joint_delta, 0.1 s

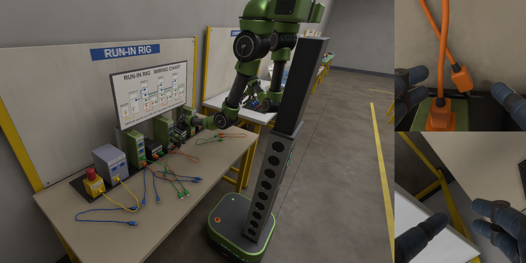R joints 42 -16 125 -20 -86 -100, 346 -447 244, 41 8 -91, 41 87 26, 23, tips 0 -21 146, 12 20 147, -12 19 146. L joints -7 6 67 -43 -73 -66, 521 240 38, 20 0 -98, 1 100 0, 63, tips 0 40 145, 12 -40 147, -12 -40 147. Torso joints 817. Base. Camera -258 1066 843, 50 -71 -50, -80 -60 5

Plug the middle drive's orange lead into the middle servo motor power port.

R499501499500500500499t500499500i500500500m500501500 L500514446489530531501t500500500i500500500m500500499 B500500500
